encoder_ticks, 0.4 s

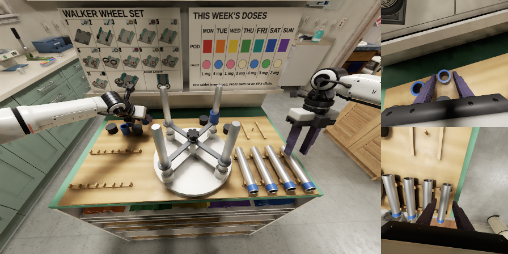R joints 99 60 -107 82 -79 96 20, 437 -416 78, -26 0 -97, 0 -100 0, 50. L joints 86 36 -103 76 -117 44 46, 701 211 38, 61 -10 -79, -16 -99 0, 53. Torso joints 383. Base. Head -3 44. Camera 152 -4 496, 72 -3 -69, -5 -100 0
3174,2735,835,2981,1146,3142,2281,50,3023,2457,877,2912,716,2547,2567,53,383,0,0,2048,2016,2547

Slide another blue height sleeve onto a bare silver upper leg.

3174,2734,835,2980,1146,3142,2280,50,3015,2448,878,2892,718,2535,2558,27,383,0,0,2048,2015,2546
